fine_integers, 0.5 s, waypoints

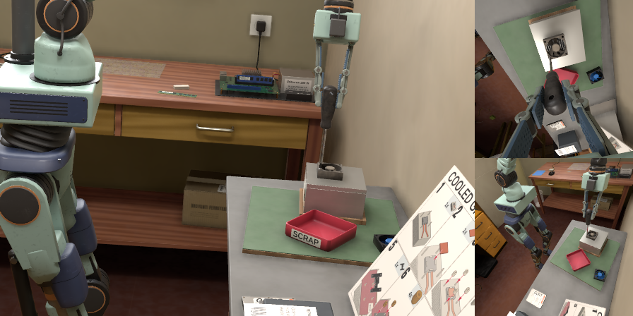R 599 -81 274, -4 -26 -97, 99 -16 1, 30. Base. Camera 226 -1705 708, 11 94 -34, 99 -8 8
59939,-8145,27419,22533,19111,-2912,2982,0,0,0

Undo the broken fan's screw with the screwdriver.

59437,-8406,27422,8794,27515,-1197,27,1,1,1
